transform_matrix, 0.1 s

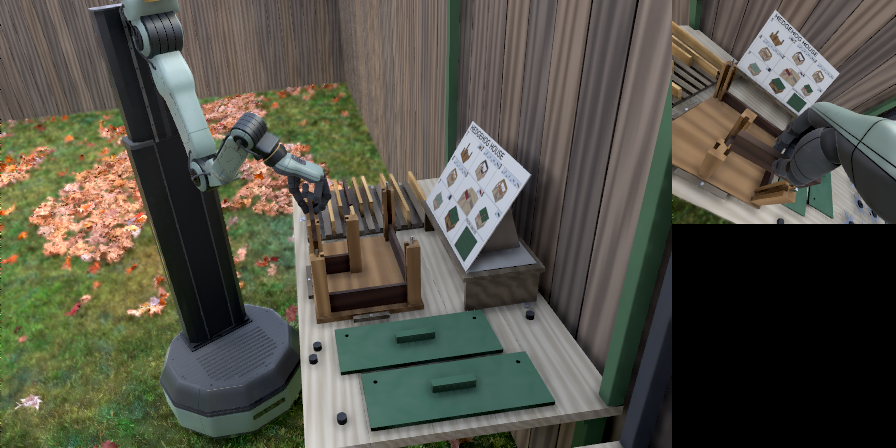R 565 133 278, 4 -2 -100, 54 84 1, 6, tips 20 43 149, 32 67 150, 9 68 149, -13 52 67. Base. Camera 1602 -486 897, -72 48 -49, 60 80 -9
matrix: -0.839 0.543 0.040 0.565 0.542 0.840 -0.017 0.133 -0.043 0.008 -0.999 0.278; gripper: 0.006; thumb: 0.020 0.043 0.149; index: 0.032 0.067 0.150; middle: 0.009 0.068 0.149; ring: -0.013 0.052 0.067
base: 0.000 0.000 0.000

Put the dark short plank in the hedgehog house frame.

matrix: -0.839 0.543 0.039 0.565 0.542 0.840 -0.017 0.133 -0.042 0.007 -0.999 0.262; gripper: 0.000; thumb: 0.025 0.073 0.137; index: 0.028 0.051 0.144; middle: 0.007 0.055 0.143
